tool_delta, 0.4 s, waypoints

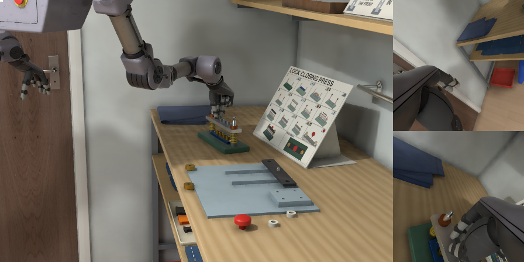R 84 486 1975, 1 100 3, 46 -3 89, 6, tips 15 35 124, 21 55 126, 5 56 125, -12 43 56, -28 40 51. L -582 415 1959, 0 100 0, -49 0 -87, 96, tips 15 12 123, 26 -105 124, 5 -106 125, -16 -106 122, -40 -102 103. Base. Camera 589, 0 27 96, 100 -1 0

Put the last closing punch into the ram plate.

R500500506500500500494t500506499i500496499m500497499r500500500l500500500 L500500500t500500500 B500500500
